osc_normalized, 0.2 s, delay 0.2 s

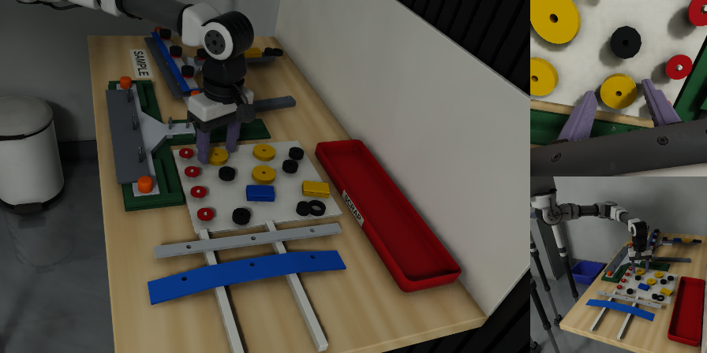R 697 57 20, 0 -1 -100, -90 -44 0, 56. Base. Camera 512 -601 536, 31 71 -64, 95 -29 15

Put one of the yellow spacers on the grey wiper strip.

[0.000, 0.000, 0.000, 0.000, 0.000, 0.000, -0.02, 0.000, 0.000, 0.000]
